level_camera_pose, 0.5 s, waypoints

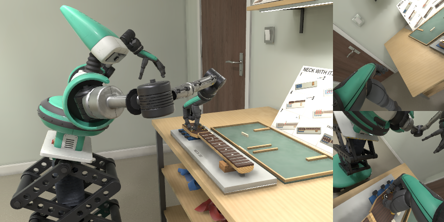R 85 363 1168, 0 100 0, -65 0 76, 6, tips 15 32 125, 15 63 125, 6 43 74, -10 41 66, -21 39 60. L -82 209 1537, 0 100 0, -97 0 -26, 96, tips 15 12 123, 21 -106 124, 4 -106 125, -13 -107 122, -28 -104 102. Base. Camera 432, -1 25 97, 100 5 0
R521591542500600500435500576006t500500500i500500500m500500500r500500500l500500500 L479552634500600500403500474096t500500500i500500500m500500500r500500500l500500500 B500500500

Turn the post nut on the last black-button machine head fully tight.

R521591542500600500435500576000t501511498i501491498m500500499r500500499l500500499
